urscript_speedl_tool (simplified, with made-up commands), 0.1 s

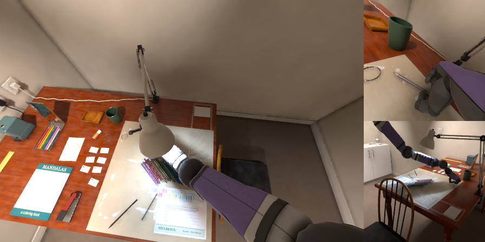R -259 829 386, -20 98 -5, -27 -1 96, 9, tips 17 28 104, 18 68 105, 6 36 87, -9 31 78, -19 32 71. Base. Camera 842, 0 89 46, 100 0 0

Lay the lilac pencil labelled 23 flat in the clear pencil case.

speedl(in_tool([-0.005, -0.002, 0.024, 0.00, 0.00, 0.00]), a=5)
rq_move(232)
set_thumb([0.000, 0.000, 0.000])
set_index([0.000, 0.000, 0.000])
set_middle([0.000, 0.000, 0.000])
set_ring([0.000, 0.000, 0.000])
set_little([0.000, 0.000, 0.000])
set_base([0.000, 0.000, 0.00])
